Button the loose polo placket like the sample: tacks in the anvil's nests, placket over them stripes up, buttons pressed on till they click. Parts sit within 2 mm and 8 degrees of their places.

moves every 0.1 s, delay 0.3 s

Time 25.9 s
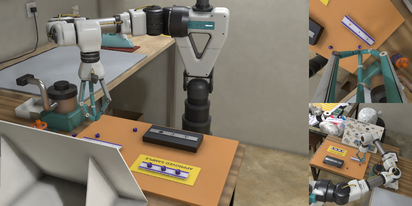C526 R455635507499600500403500524001t500495699i505503699m492504699e412577583

R577499498
R576500497
R574501497e532500456
R565505498500500499500
R553508499
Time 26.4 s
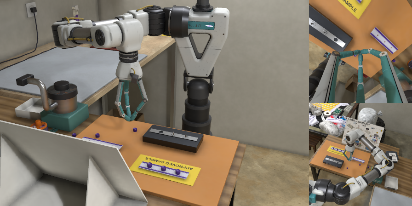C526 R482635506499600500403499524001t500495699i505503699m492505699e420578569

R535512500
R519514500
R508512500
R503508501
R502504501
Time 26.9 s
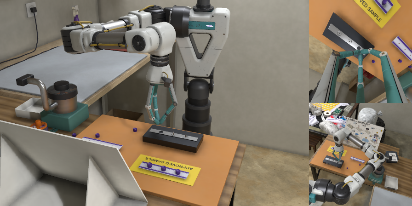C526 R505639504500600500403500524001t500495699i505503699m492505699e432579552

Rt500502500i496498499m504497499
hold
hold
hold
R501503499
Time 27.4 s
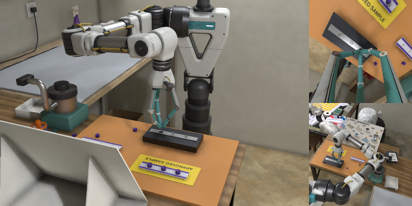C526 R506641504500600500403500524001t500494699i505503699m492504699e432580552

R502508499
R502511499
R502510500
R501506500
hold
hold
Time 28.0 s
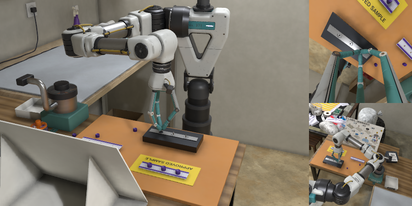C526 R506644504500600500403500524001t500494699i505503699m492504699e432581552

hold
hold
Rt500501499i498499499m503499499
R502499501500501501500t500500499i500500501m500500501
R502499501500502501500t500499500i501501500m499500500
Rt500498501i501501500m499501500
